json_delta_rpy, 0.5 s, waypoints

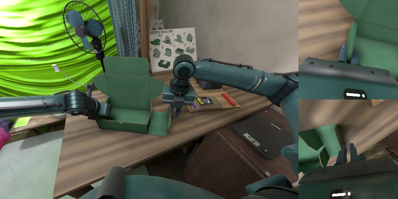R 397 -204 74, -1 -1 -100, -37 -93 1, 12. L 524 87 31, 55 -21 -81, -37 -93 -1, 9. Base. Head -14 41. Camera 109 -21 436, 73 -19 -66, -25 -97 0

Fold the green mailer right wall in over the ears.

{"right": {"position": {"x": 8.9, "y": 15.5, "z": 6.0}, "rotation": {"roll": 11.7, "pitch": -4.4, "yaw": 0.1}, "grip": 0.29}, "left": {"position": {"x": -1.6, "y": -2.2, "z": -8.9}, "rotation": {"roll": 0.1, "pitch": 0.5, "yaw": -0.5}, "grip": 0.00}, "base": {"forward": 0.0, "left": -0.1, "turn_left": 0.0}}
